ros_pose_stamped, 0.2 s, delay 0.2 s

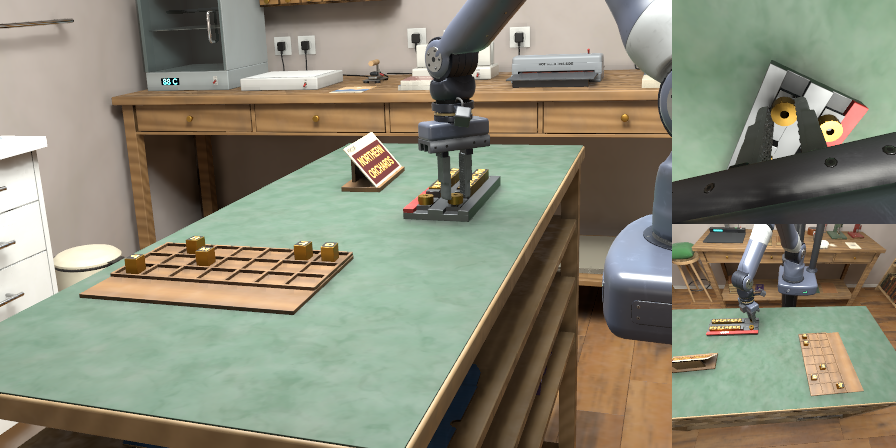R 475 -237 906, -1 2 -100, 69 72 0, 25. Base. Camera 13 1096 1243, 45 -86 -26, -89 -45 -6
pose: {position: {x: 0.4750, y: -0.2370, z: 0.9064}, orientation: {x: -0.371, y: -0.929, z: -0.005, w: 0.010}}
gripper: {position: 0.0247}
base: {forward: 0.0000, left: 0.0000, turn_left: 0.000}

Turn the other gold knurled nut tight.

pose: {position: {x: 0.4766, y: -0.2402, z: 0.9060}, orientation: {x: -0.741, y: -0.672, z: 0.001, w: 0.004}}
gripper: {position: 0.0002}
base: {forward: -0.0001, left: 0.0000, turn_left: 0.000}
